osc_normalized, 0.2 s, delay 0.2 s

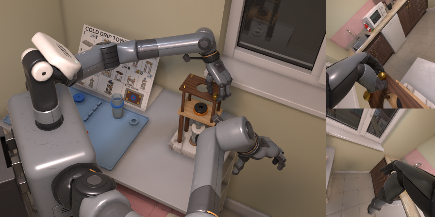R 543 -224 1337, 0 0 -100, 100 0 0, 96, tips 17 -13 122, 29 106 123, 6 107 125, -18 107 121. L 678 212 1160, -1 2 -100, -33 94 2, 28, tips 17 -25 124, 26 -69 125, 6 -69 125, -13 -40 67. Base. Camera -14 -780 2315, 30 62 -72, 91 -40 3

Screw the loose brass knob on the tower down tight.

[0.000, 0.000, 0.000, 0.000, 0.000, 0.000, -1.00, 0.000, 0.000, 0.000, 0.000, 0.000, 0.000, 0.000, 0.000, 0.000, 0.000, 0.000, 0.000, 0.001, 0.000, 0.002, -0.010, -0.003, 0.609, 0.42, 0.000, 0.000, 0.000, -0.004, 0.006, 0.002, 0.000, 0.000, 0.000, 0.000, 0.000, 0.000, 0.000, 0.000, 0.000]
